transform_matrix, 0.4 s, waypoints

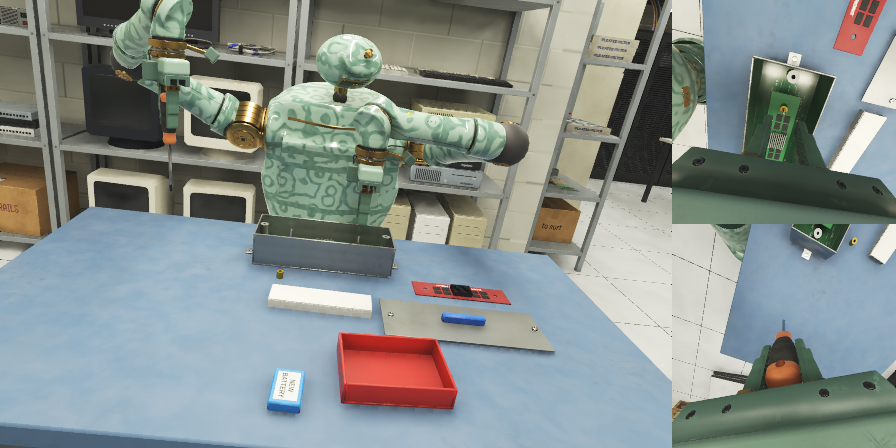R 430 -343 275, 1 0 -100, 80 60 1, 31. L 426 72 115, -1 0 -100, 100 0 -1, 32. Base. Camera 1380 -23 463, -93 4 -36, 0 99 12
right matrix: -0.598 0.801 0.010 0.430 0.802 0.598 0.002 -0.343 -0.004 0.009 -1.000 0.275; gripper: 0.031
left matrix: -0.003 1.000 -0.005 0.426 1.000 0.003 -0.002 0.072 -0.002 -0.005 -1.000 0.115; gripper: 0.032
base: 0.000 0.000 0.000

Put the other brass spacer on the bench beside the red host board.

right matrix: -0.598 0.801 0.010 0.430 0.801 0.598 0.002 -0.343 -0.004 0.009 -1.000 0.275; gripper: 0.000
left matrix: -0.003 1.000 -0.007 0.425 1.000 0.003 0.000 0.072 0.000 -0.007 -1.000 0.049
